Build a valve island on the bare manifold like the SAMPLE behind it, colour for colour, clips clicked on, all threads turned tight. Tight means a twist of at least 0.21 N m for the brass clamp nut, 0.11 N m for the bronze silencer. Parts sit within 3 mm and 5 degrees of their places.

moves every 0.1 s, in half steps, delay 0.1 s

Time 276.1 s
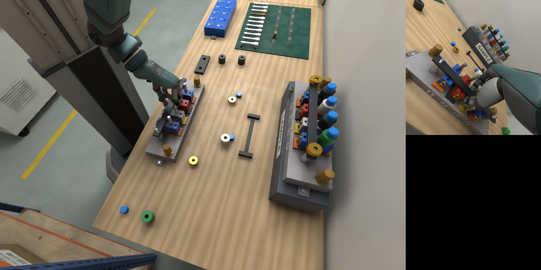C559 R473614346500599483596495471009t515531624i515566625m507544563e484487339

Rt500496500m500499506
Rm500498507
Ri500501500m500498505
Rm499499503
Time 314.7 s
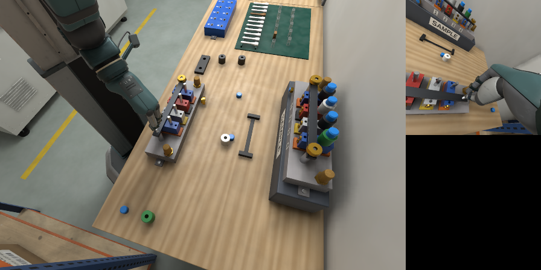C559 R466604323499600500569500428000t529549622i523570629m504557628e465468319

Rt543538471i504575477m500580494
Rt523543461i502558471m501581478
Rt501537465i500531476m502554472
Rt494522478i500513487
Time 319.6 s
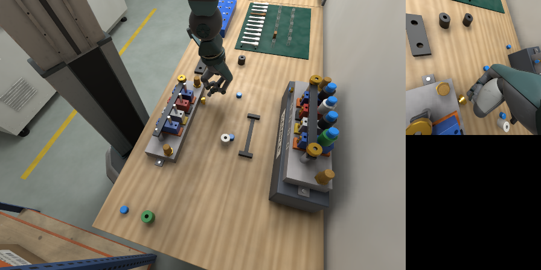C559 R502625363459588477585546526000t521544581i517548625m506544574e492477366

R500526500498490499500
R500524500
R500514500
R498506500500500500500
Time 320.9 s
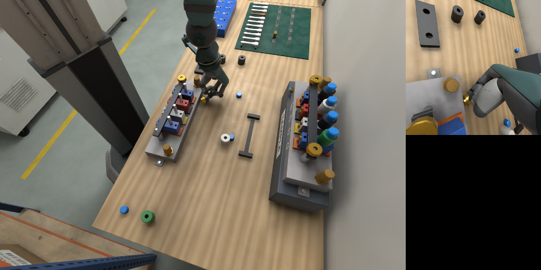C559 R500629364461588474584546530000t521544581i517548625m506544574e493481366

R488500503
R488500501
R487500499
R487500497500502500500
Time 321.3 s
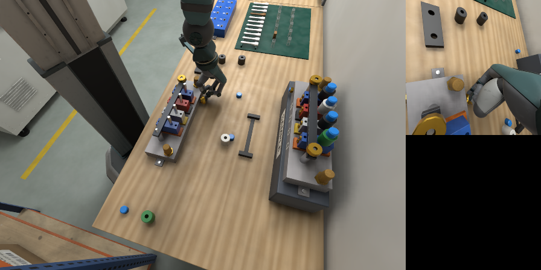C559 R499629364462588474584545530000t521544581i517550625m506544574e493481366

R488502493
R494502491500502500500i500498499
R497500495
hold
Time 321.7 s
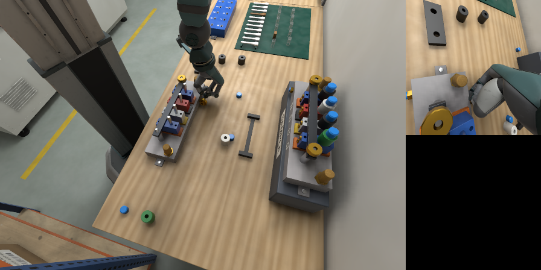C559 R497629363461588474584546529000t521544581i517547624m507544574e492481365

hold
Ri500499500
hold
Ri500501500
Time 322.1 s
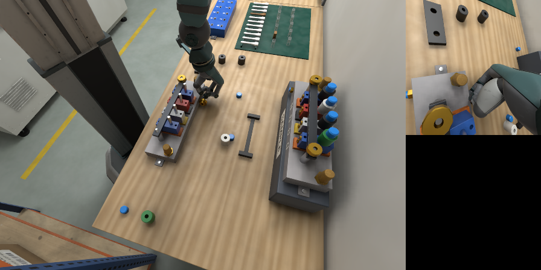C559 R497629363461588474584546529000t521544581i517547624m506544574e492481365

hold
hold
R504494501i500502501
R507488502i500502501
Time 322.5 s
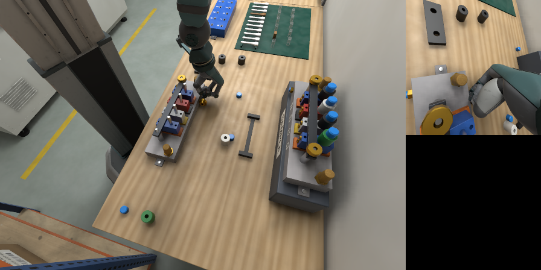C559 R497629363461588474584546529000t521544581i518546624m506544574e492481365

R506486500
R503486495500502500500
R501490489500504500500
R498496484500504500500
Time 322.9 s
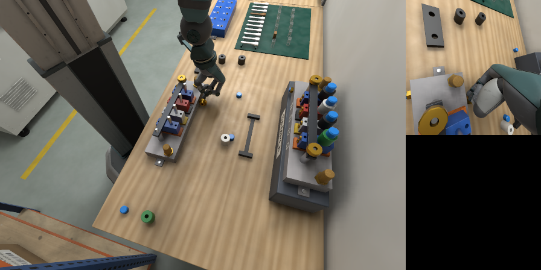C559 R498626362461588475585545528000t521544581i518548624m507544574e492478365

R496500483500504500500
R494500483500506500500
R494500483500506500500
R496500483500506500500
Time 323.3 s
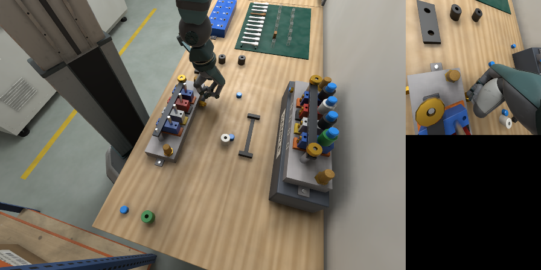C559 R497626360460588476585546525000t521544581i518548624m507544574e491478361

R498498482500504500500
R498494484500504500500
R501484489500506500500
R506478492502508501500
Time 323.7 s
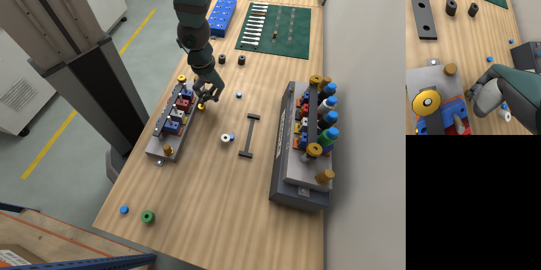C559 R497625356459588478586546522000t521544581i518548624m506544574e490477359

R507482494503516503500
R505492495505526503500
R505496495507534502500
R507496494507536504500
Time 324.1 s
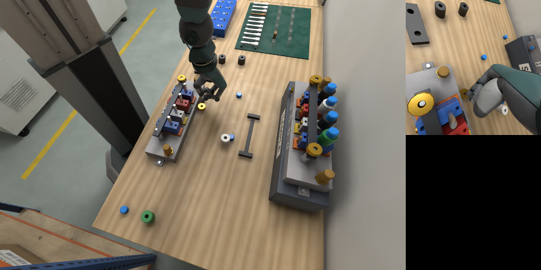C559 R498622356455588486588547511000t521544581i518548624m507544574e490474357

R507496494507538504500
R507496494507538504500
R505498495505538505500
R502498493505534505500
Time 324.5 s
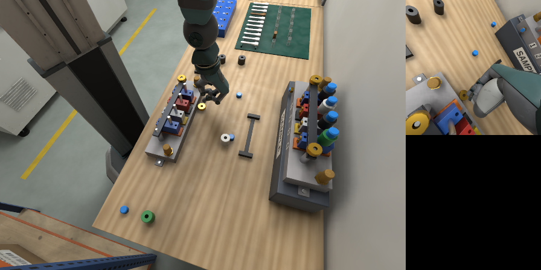C559 R499622355450587506586550486000t521544581i518548624m507544574e489474355

R503498495505526503500
R501498498503518503500
R500498498502510501500
R500498498500504500500
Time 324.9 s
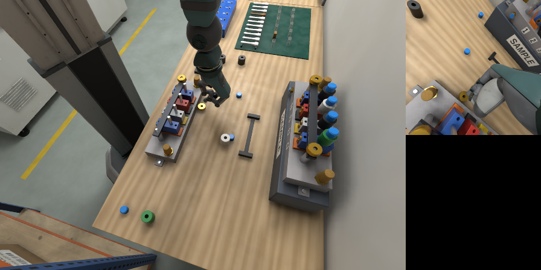C559 R499621355450585515582552475000t521544581i518548624m507544574e489474354

hold
R500500500
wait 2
R494506501499500494500
R488512501497500488500
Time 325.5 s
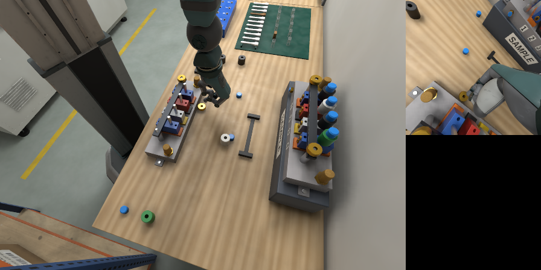C559 R499622355452586515582551475000t521544581i518548624m507544574e489474354

R484516500496502484500
R484516500496502483500
R485516500497500486500
R490516501498500490500
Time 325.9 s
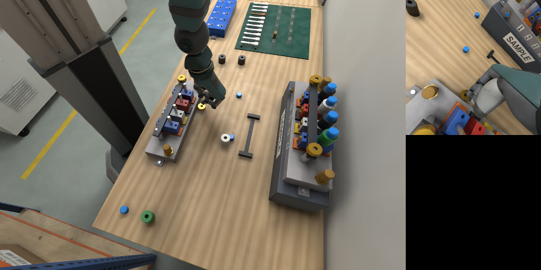C559 R497625355460591513587542472000t521544581i518548624m507544574e489477353

R496514501
R498512500
hold
Ri499502501
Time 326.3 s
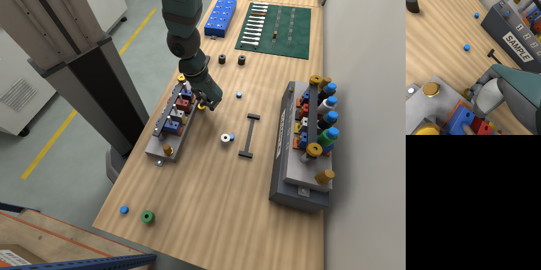C559 R496627355463592512588539472000t521544581i518545624m507544574e489479353

Ri499503501
Ri499504501
hold
hold
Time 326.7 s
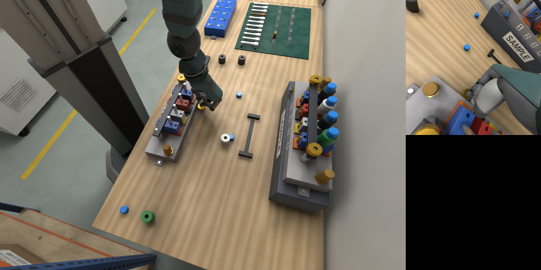C559 R496627355463592512588539472000t521544581i518545624m506544574e489479353

R508502498
R515502494
R521502493
R521500493i498508502
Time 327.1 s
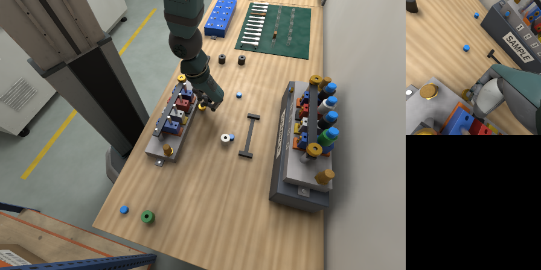C559 R498627354463592512588539472000t521543581i518544623m507544574e489480353

R523500494
R523500494i498509503
R523502494i499507502
R523502492i498507502
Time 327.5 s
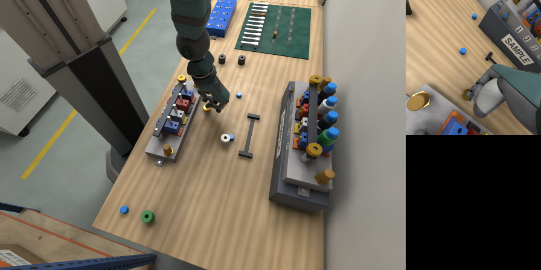C559 R502627353463592512588539472000t521543581i518545624m507544574e489480353

R521502493
R523500492i498508503
R521502495
R521502495
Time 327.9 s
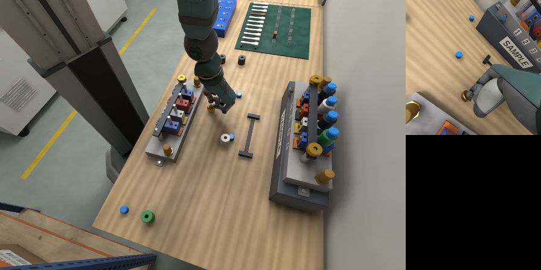C559 R507627351463592512588539472000t521544581i518546624m506544574e489480353

R516496496i498508503
R510486498i500499500
R504472499i501497499
R502460500i501497499
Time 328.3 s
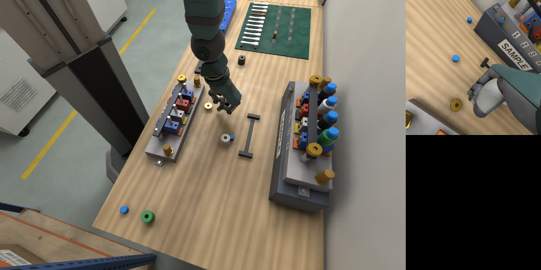C559 R510624351463592512588539472000t521544581i517550625m507544574e489478353

R500458500
R500462500i500499500
R498476500
hold
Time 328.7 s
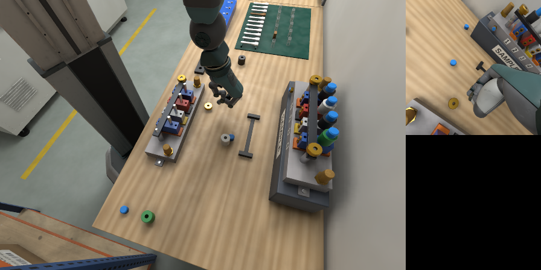C559 R510617351463592512588539472000t521544581i517548625m507544574e488470354

hold
hold
hold
R492506502499504494500
R485510506499508486500
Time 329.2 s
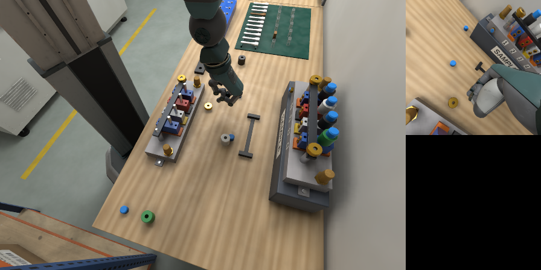C559 R509617351465593512588537471000t521544581i517548625m507544574e488471354

R476514510497512480500
R468518512498516474500
R466520513499516471500
R467520515499516473500
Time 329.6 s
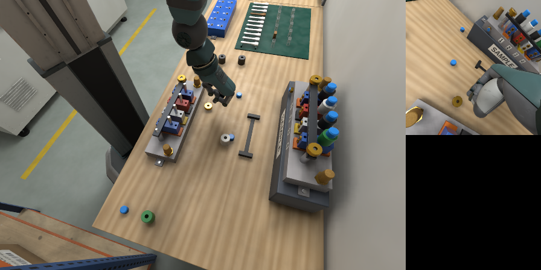C559 R505620353480597513590524463000t521544581i517548625m507544574e489475353

R474516511500512477500
R484510508500508484500
R491506504500504492500
hold
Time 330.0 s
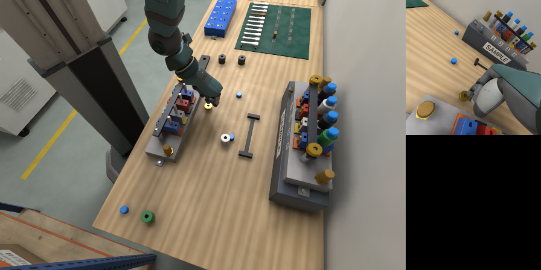C559 R501623355495599514589511455000t521544581i517548625m507544574e490482353

hold
hold
R500510500
R500520500
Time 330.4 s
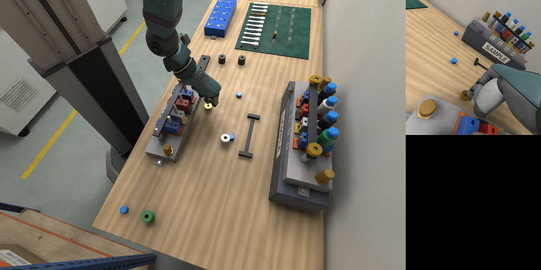C559 R500625355495599514589511455000t521544581i517548625m507544574e490482353

R500520500
R500516500
hold
R498506500
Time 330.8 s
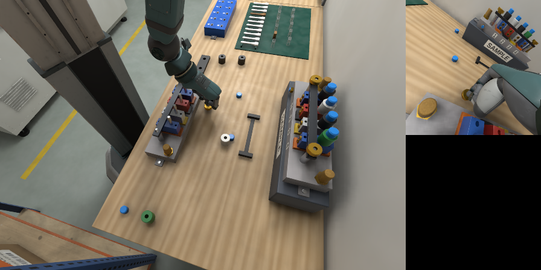C559 R501627355495599514589510455000t521544581i518546624m506544574e490485353

Ri499502501
Ri499503501
R498506500
R506506499i499504501
R515506494
R521504493
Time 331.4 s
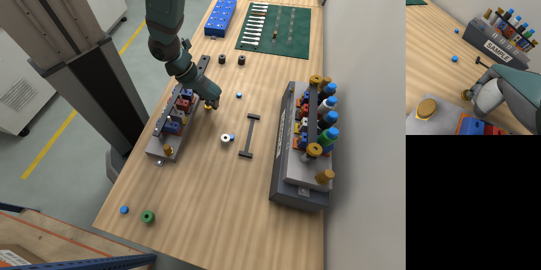C559 R501627355495599514589511455000t521544581i518544623m507544574e490485353

R525502494i499505502
R525502494
R525502492i499506502
R521498493i498509503
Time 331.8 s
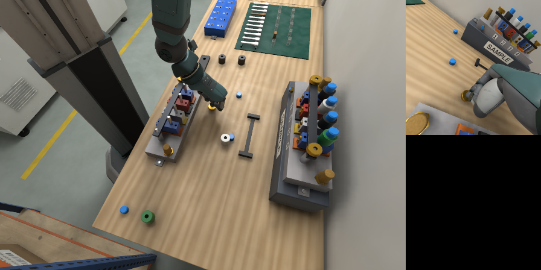C559 R507627353495599514589511455000t521543581i518543623m507544574e490485353

R517492496
R508478498i498509503
R502462500i499504501
R500454500i500498500
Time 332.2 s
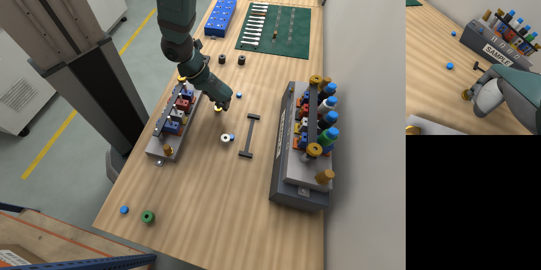C559 R509623353495599514589511455000t521544581i516552626m507544574e489480353

R500458500i501496499
R500476500
R500492500
hold
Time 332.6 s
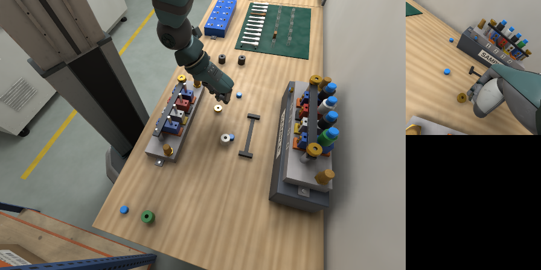C559 R509617353495599514589511455000t521544581i517548625m507544574e488474354

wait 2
Rt500501502i499503501m500500501
Rt499499517i499515503m499501510
Rt497481538i500536504m498513534
Rt495458540i502546501m498543547
Rt495448523i504543496m499557537
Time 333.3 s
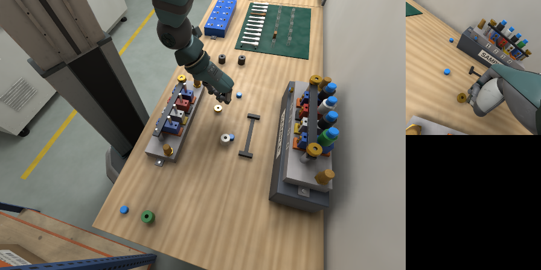C559 R509617353495599514589511455010t519536610i517572629m505549599e489474354

Rt497462505i504525495m500548515
hold
Ri501506498m500509499
Rt500497500
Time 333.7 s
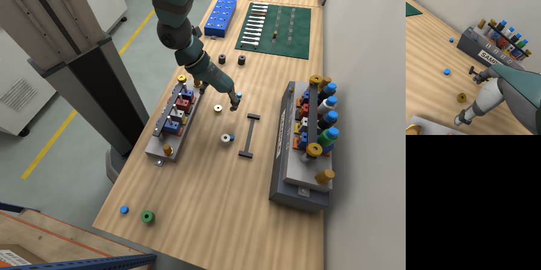C559 R509617353495599514589511455096t515490623i521601626m504604625e489474354

hold
Rt500499500
R500502500498498499500t500514501i500491500m500490500
R500508502495492497500i500489500m500488500
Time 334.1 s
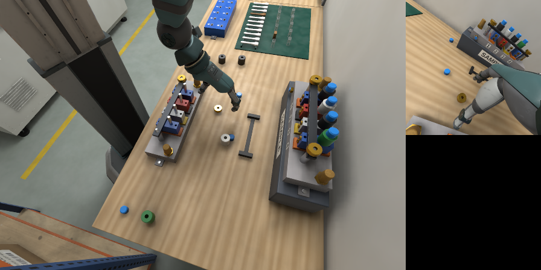C559 R509617353495599514589511456096t515489623i521603625m504606625e489475354

R501518504491486496500t500513500i500489500m500488500
R500528506486480493500t500511500i500489500m500488500
R500530506483478492500t500514500i500488500m500488500
R499526504486482493500t500514500i500489500m500488500
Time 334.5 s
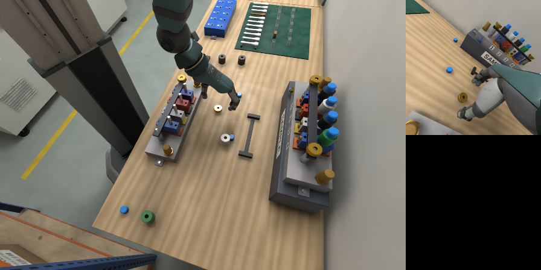C559 R509622353498600504594503467061t515509624i521585626m504587625e490481355

R501516504491488496500t500505500i500490500m500489500
R500508502t500507500i500495500m500497500
Rt500499500m500498500
Rt500503500i500496500m500498500
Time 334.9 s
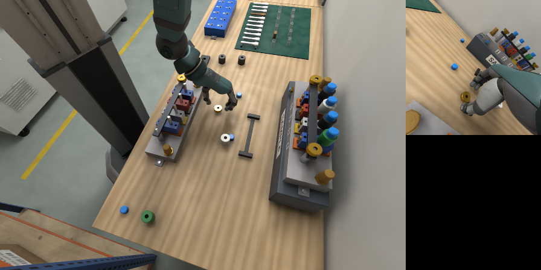C559 R509625354500600500596500472045t515518624i521576625m504579625e491484355

Rt501518496i500486497m500491498
Rt500504500i500497500m500499500
Rt500496500i500505500m500500501
Rm500502501
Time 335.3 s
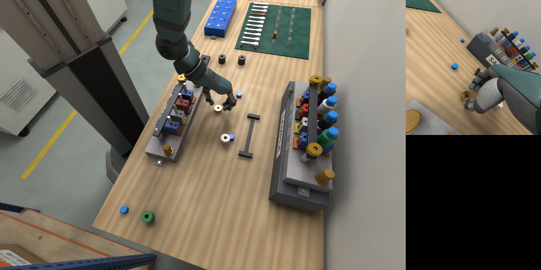C559 R509625354500600500596500472031t515526623i521569625m504574625e491484355

hold
R500504500
R500512500
R500520500
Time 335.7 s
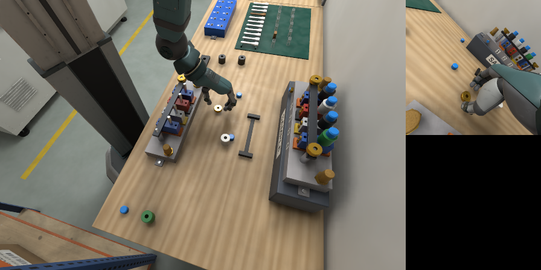C559 R509626354500600500596500472042t515518624i521575625m504575625e491485355

R502524500
R502520500
R500510500
hold
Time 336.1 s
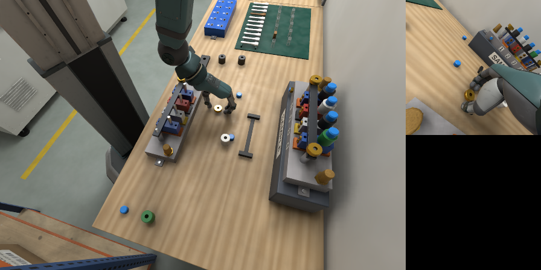C559 R509629354500600500596500472042t515518624i521575625m504575625e491489355

hold
Rt500503501i500497501m500496500
Rt500504501i500496501m500495500
Rt500504500i500496500m500495500
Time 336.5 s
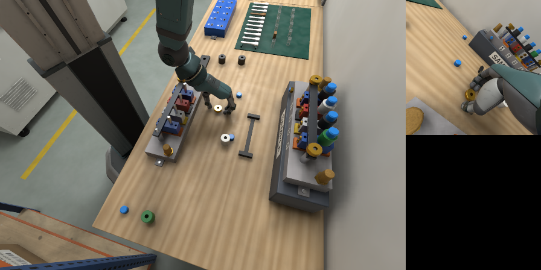C559 R509630354500600500596500472036t515521625i521573626m505571625e491489355

Rt500505500i500493500m500495500
Rt500505500m500495500
Ri500494500m500495500
Rt500505500i500493500m500495500
